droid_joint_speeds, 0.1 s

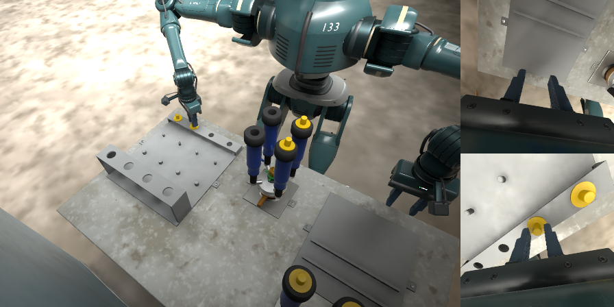R joints 86 91 -121 131 -114 65 -105, 259 -365 782, -1 -1 -100, -50 -87 1, 24. L joints 101 74 -99 108 -87 90 -147, 416 367 950, 1 0 -100, -4 -100 0, 40. Torso joints 363. Base. Camera 868 186 1537, -54 -34 -77, -48 88 -5

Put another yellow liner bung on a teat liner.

[-0.03, -0.03, -0.01, -0.03, -0.02, -0.04, 0.02, 0.78, 0.00, 0.00, 0.00, 0.00, 0.00, 0.00, 0.00, 0.64, 0.000, 0.000, 0.000, 0.00]
